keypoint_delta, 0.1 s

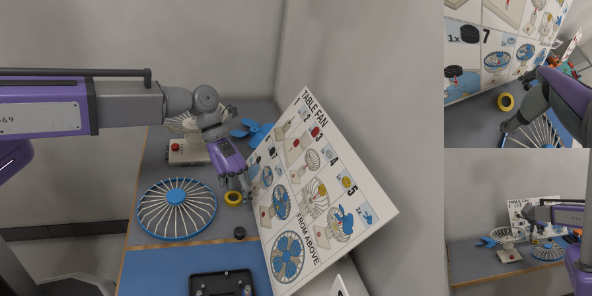R 34 537 542, 0 100 0, 60 0 -80, 93, tips 15 -9 122, 24 103 119, 6 104 123, -9 32 81, -19 33 74. Camera 596, 1 61 79, 100 -1 0

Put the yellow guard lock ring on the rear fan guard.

R501516501506500491493500508t500508500i500492502m500490500r500499497l500500498
